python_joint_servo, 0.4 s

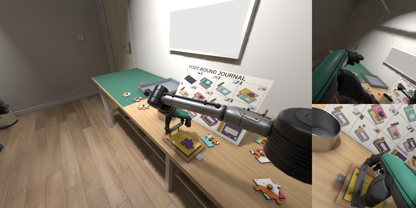R joints 102 4 -93 64 55 -98 107, 640 -7 65, -2 1 -100, 67 -74 -2, 89, tips 14 -1 125, 21 99 124, 4 108 125, -13 101 121, -27 95 107. L joints -10 12 70 140 104 -56 26, 364 393 286, 69 -71 -14, -69 -60 -41, 96, tips 15 12 123, 21 -106 124, 4 -106 125, -13 -107 122, -28 -104 102. Torso joints 151. Base. Head 8 17. Camera 206 13 452, 85 13 -52, 13 -99 -3
right.servo_j([1.783, 0.066, -1.626, 1.117, 0.964, -1.703, 1.865])
right.gripper.move(0.089)
right.move_thumb(0.014, -0.001, 0.125)
right.move_index(0.021, 0.099, 0.124)
right.move_middle(0.004, 0.108, 0.125)
right.move_ring(-0.013, 0.101, 0.121)
right.move_little(-0.027, 0.095, 0.107)
left.servo_j([-0.175, 0.215, 1.227, 2.451, 1.815, -0.986, 0.456])
left.gripper.move(0.096)
left.move_thumb(0.015, 0.012, 0.123)
left.move_index(0.021, -0.106, 0.124)
left.move_middle(0.004, -0.106, 0.125)
left.move_ring(-0.013, -0.107, 0.122)
left.move_little(-0.028, -0.104, 0.102)
torso.move(0.151)
base.move(0.000, 0.000, 0.000)
head.move(0.135, 0.296)

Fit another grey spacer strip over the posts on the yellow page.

right.servo_j([1.779, 0.054, -1.625, 1.099, 0.964, -1.709, 1.876])
right.gripper.move(0.074)
right.move_thumb(0.016, 0.013, 0.125)
right.move_index(0.020, 0.086, 0.126)
right.move_little(-0.026, 0.095, 0.107)
